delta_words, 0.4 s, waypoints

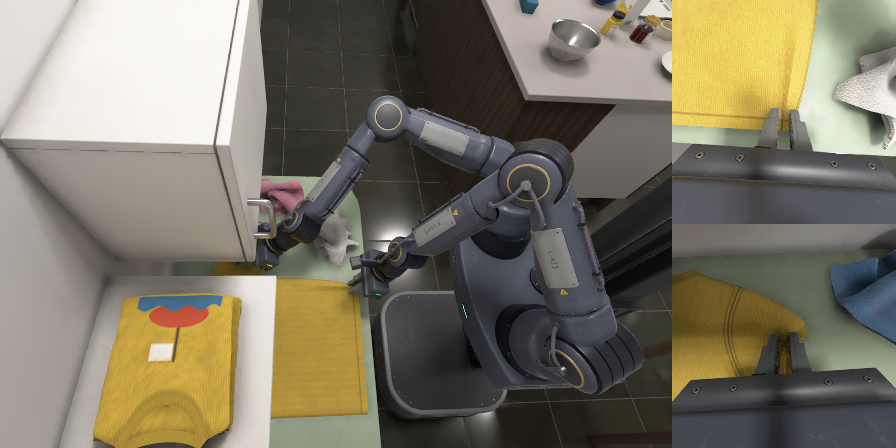R -171 917 431, -71 70 -9, -12 0 99, 13. L 126 918 365, -43 90 -2, -4 0 100, 13. Base. Camera 1735, 8 85 52, 100 -9 0

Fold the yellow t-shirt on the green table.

R right 1 down 2 near 7 tipaway 0 close 13 L down 3 near 8 ccw 1 close 6 B500500500
